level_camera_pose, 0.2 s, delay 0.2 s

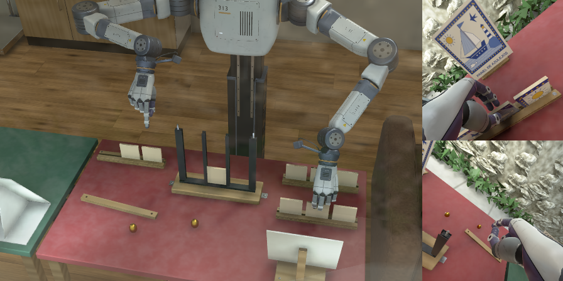R -247 1102 1469, 0 100 0, -22 0 -98, 0, tips 33 78 95, 29 110 121, 5 41 64, -10 37 59, -22 37 54. L 306 1334 1262, 0 100 0, 22 0 97, 10, tips 15 -34 125, 24 -60 125, 6 -59 125, -10 -40 66, -22 -39 60. Base. Camera 1419, -2 64 77, 100 4 0
R438776617500600500478500402000t500500500i500500500m500500500r500500500l500500500 L576834566500600500522500597010t500500500i500500500m500500500r500500500l500500500 B500500500

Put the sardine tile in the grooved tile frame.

R438775617500600500478500402000t501499501 L576836566500600500523500597000t500495500i500507500m500507500
